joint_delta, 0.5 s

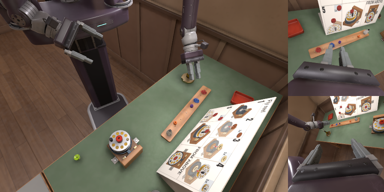R joints -11 -10 58 137 -47 -61 -154, 274 -2 331, 41 73 -55, 61 -67 -43, 94. L joints 47 42 51 78 115 42 10, 448 404 142, 70 -14 -70, -20 -98 0, 24. Torso joints 886. Base. Camera 781 -60 676, -52 28 -81, 47 88 1

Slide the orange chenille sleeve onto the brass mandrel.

R501500500500499500500500 L305551531420693474477500 B500500500
